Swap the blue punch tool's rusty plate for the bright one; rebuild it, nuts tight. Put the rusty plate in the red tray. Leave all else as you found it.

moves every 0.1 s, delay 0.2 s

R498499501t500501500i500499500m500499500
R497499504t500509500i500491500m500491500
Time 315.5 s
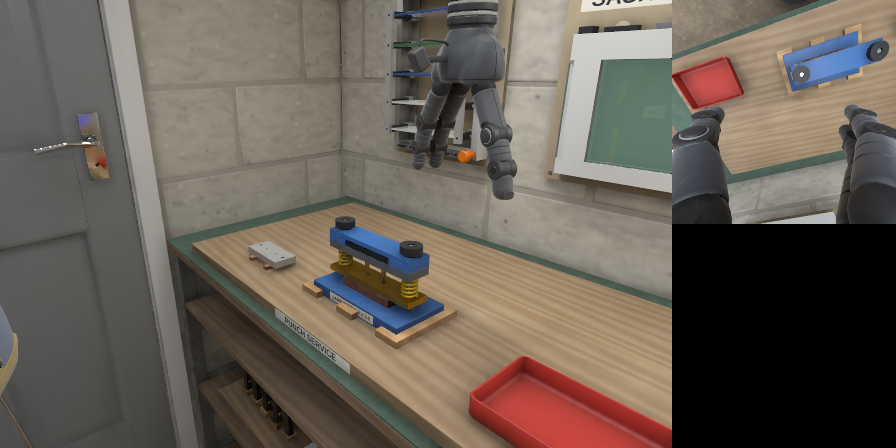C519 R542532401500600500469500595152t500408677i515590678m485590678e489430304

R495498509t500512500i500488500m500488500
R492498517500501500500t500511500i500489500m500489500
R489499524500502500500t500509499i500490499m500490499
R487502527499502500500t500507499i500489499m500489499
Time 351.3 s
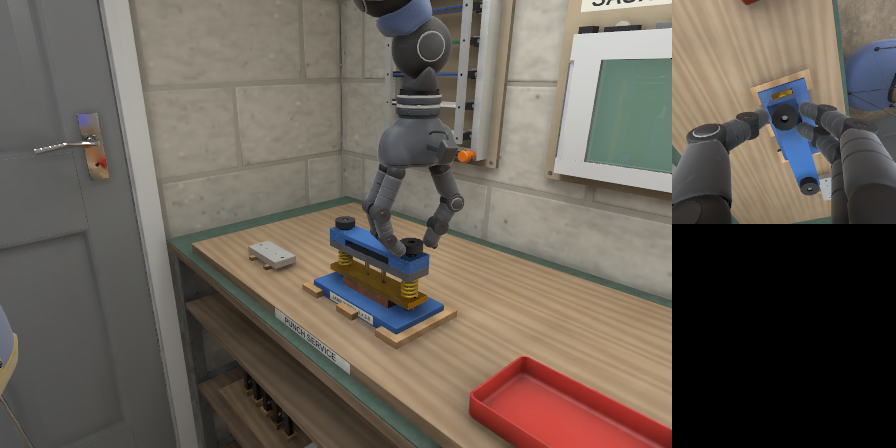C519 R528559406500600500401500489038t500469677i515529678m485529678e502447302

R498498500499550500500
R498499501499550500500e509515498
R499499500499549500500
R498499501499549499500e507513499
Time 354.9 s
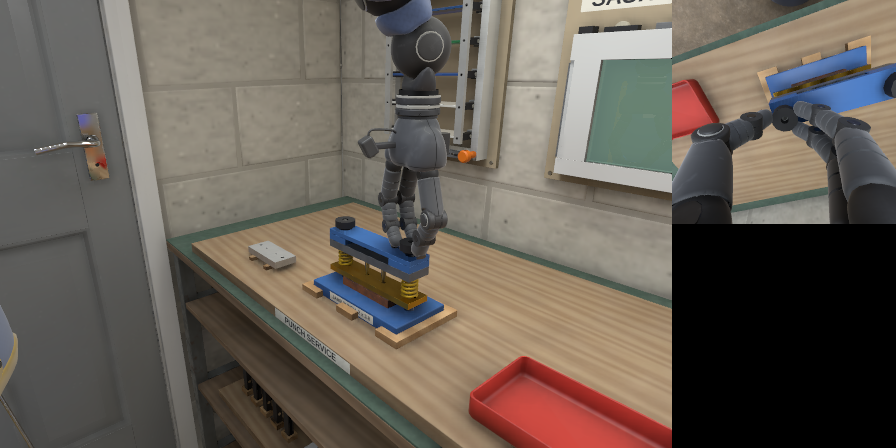C519 R528559405500600500453500588025t500474677i515521678m485522678e501446302

R499497501501448500500e490486505
R499498501500449500500
R499497501500449500500e489485507
R499497502501448500500
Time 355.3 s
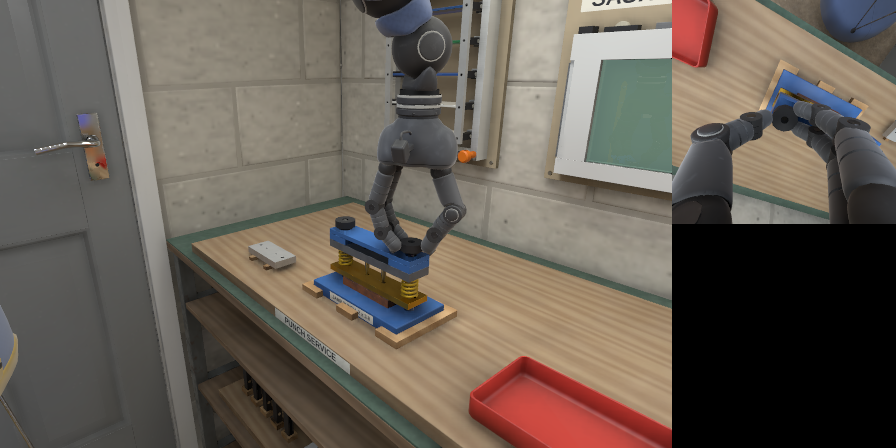C519 R528559405500600500409500541025t500474676i515521678m485522678e498441303

R499497502501448500500e488486507
R499497501501449500500
R499497502500449500500
R499497502500449500500e486485510
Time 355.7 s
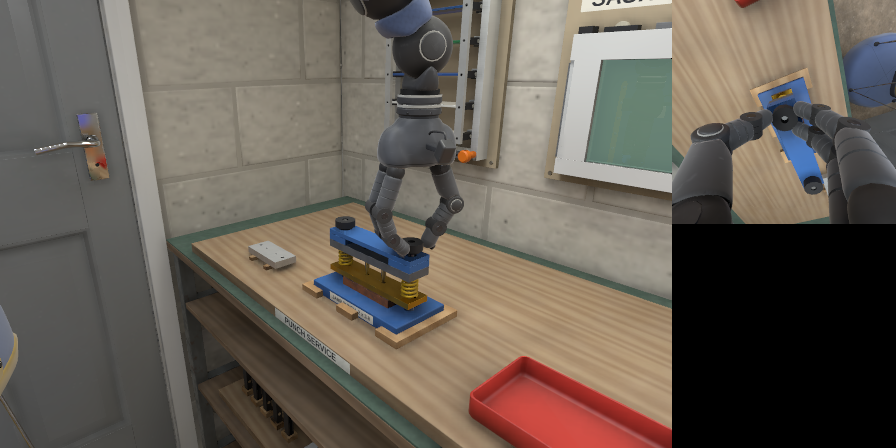C519 R528559405500600500406500467025t500474676i515521678m485522678e493435306

R498497501501448500500
R498497501501448500500
R498497501501448500500e484485512
R498497501500447500500
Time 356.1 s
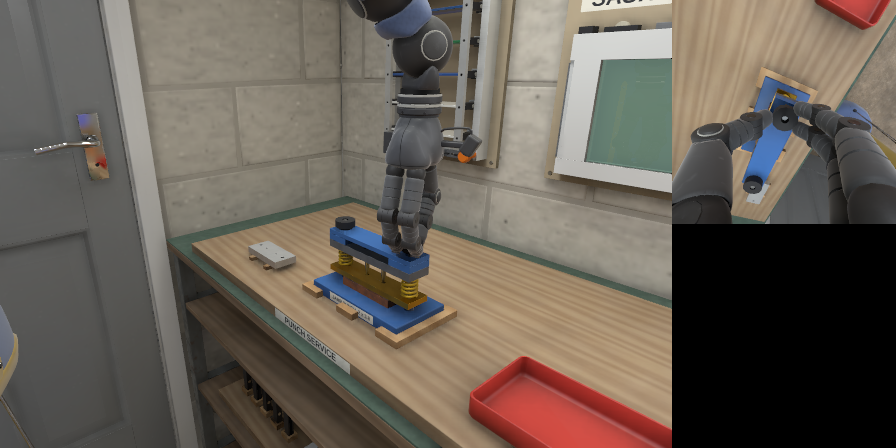C519 R528559406500600500463500407025t500474676i515522678m485522679e485427311

R498496501500447500500
R498497501501446500500
R498497500501446500500
R498496500501446500500e481487516
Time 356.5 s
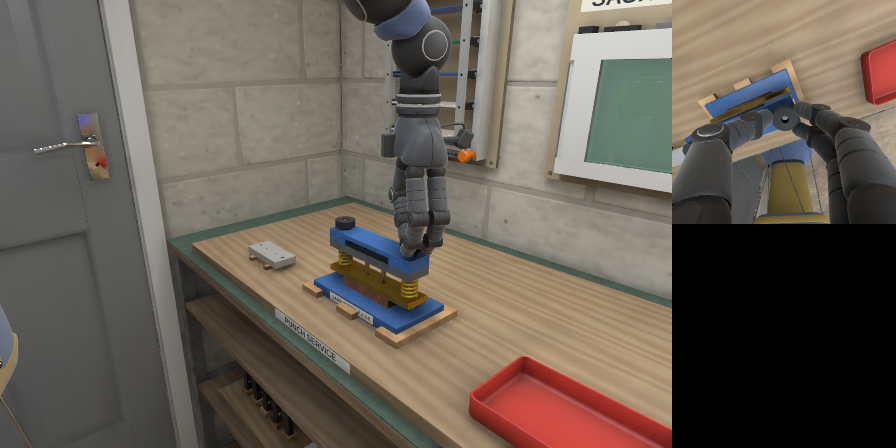C519 R528559406500600500539500408025t500474676i515522678m485522679e477420317

R498496500500447500500
R498498500500449500500
R499499500500458500500e495498507
R499499500501477500500
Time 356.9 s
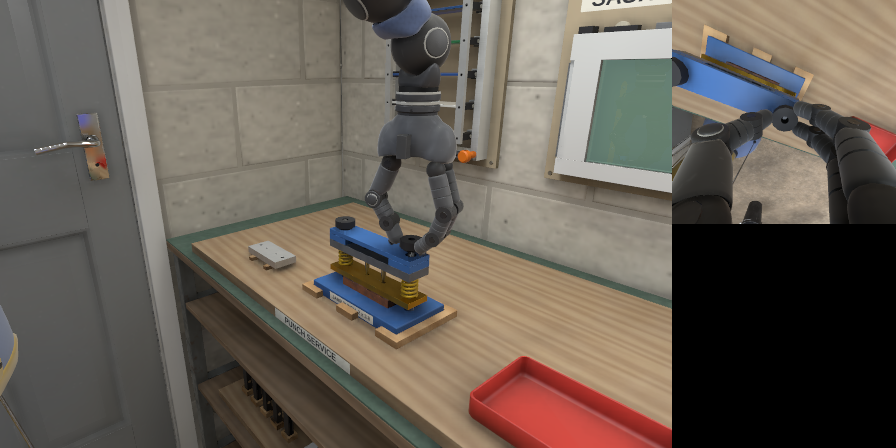C519 R527558406500600500589500454025t500474676i515522678m485522679e470415322

hold
R499499500
R499499501499500500500
hold
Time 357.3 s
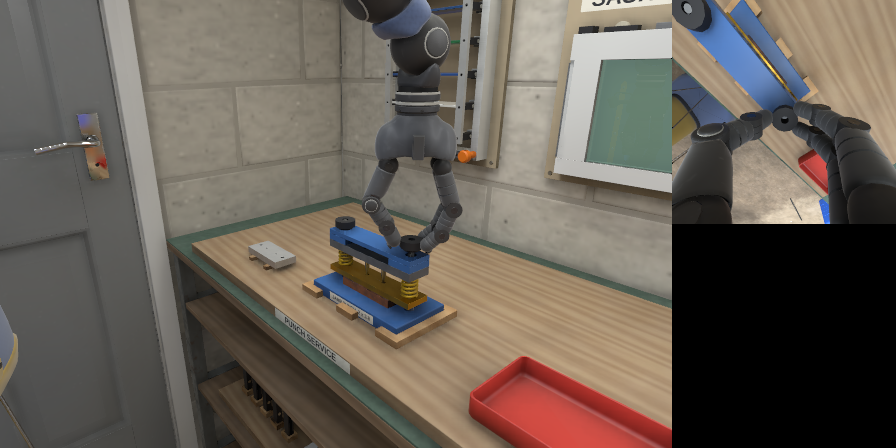C519 R527558406500600501600500491025t500474676i515522678m485522679e469414323

hold
R499492500500501500500e506503493
R499484501500503500500e510504486
R502481502500506500500e513506485
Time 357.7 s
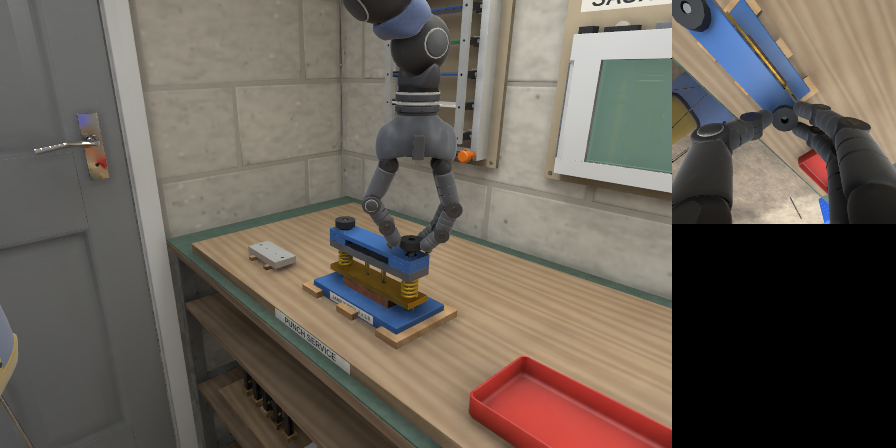C519 R527558406500600500600500491025t500474676i515522678m485522679e469414323

R505483504500508500500t500510497i500490496m500490496e515510489
R511490507500512500500e520517494
R515499510500516500500e527524498
R522507513499522500500e537534501
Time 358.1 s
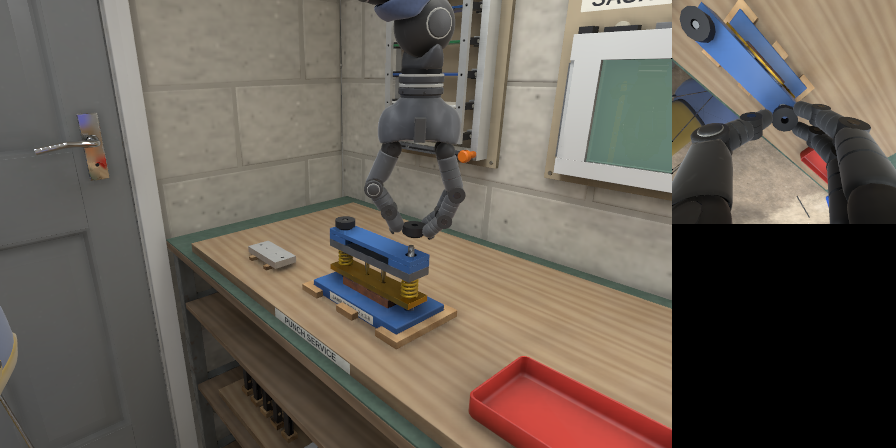C519 R529552406500600500599500484025t500474676i515521678m485522678e473416318

R527511515499527500500e541542505
R531513516499532499500e538544509
R531513516500536499500e529538515
R528515516500538499500e523534518
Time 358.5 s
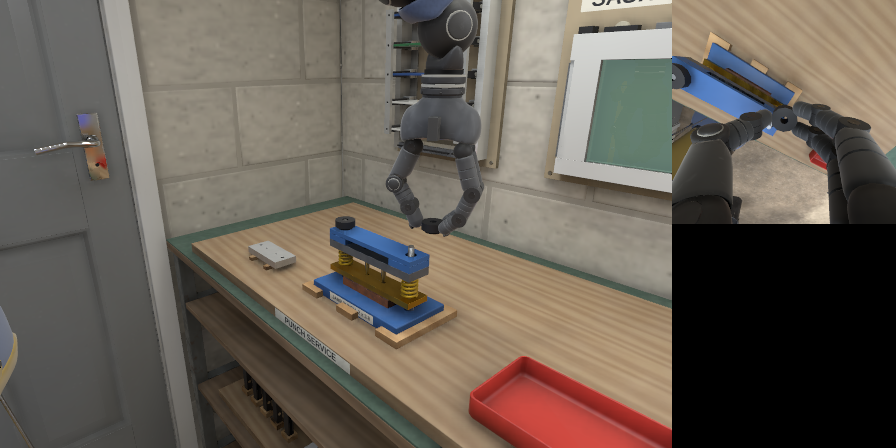C519 R540555412499600500586501449025t500473677i515521678m485522678e490433318

R525518515500539499500
R522525512499539499500
R517531509499538499500
R509538506500535499500
